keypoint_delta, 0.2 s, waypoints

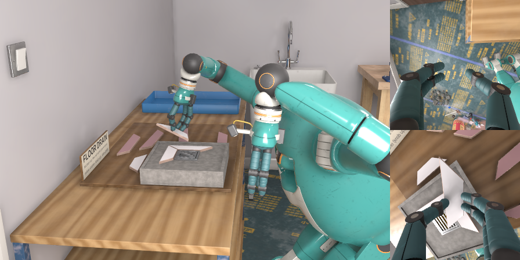R -74 488 1538, -26 96 -2, 61 18 77, 22, tips 0 -20 145, 12 19 147, -12 19 147. L 133 429 912, -12 99 -10, 22 12 97, 39, tips 0 29 145, 12 -28 147, -12 -28 147. Base. Camera 628, -1 31 95, 100 2 0

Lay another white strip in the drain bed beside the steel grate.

R504499444522505499496499481t500515494i500488496m500488496 L500500500501501504499500496t500501501i500500499m500499500 B500500500
